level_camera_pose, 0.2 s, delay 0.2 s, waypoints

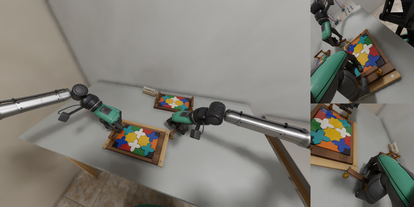R 95 440 302, -6 100 5, -77 -8 63, 8, tips 17 30 106, 18 64 107, 6 44 74, -10 40 66, -22 39 59. L -195 420 290, 5 100 0, -96 5 27, 8, tips 18 -30 107, 18 -60 109, 7 -45 63, -10 -43 56, -22 -42 51. Base. Head 6 33. Camera 467, -1 66 75, 100 1 0
R524610325494600505423492563008t500500500i500500500m500500500r500500500l500500500 L451605322505600500404505527008t500500500i500500500m500500500r500500500l500500500 B500500500 E500500

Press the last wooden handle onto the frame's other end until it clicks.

R524610325494600506423492563005t501501500i501496500r500500499 L451600323506600499404506527011t499503499i499494499m500502508r501503505l501502505
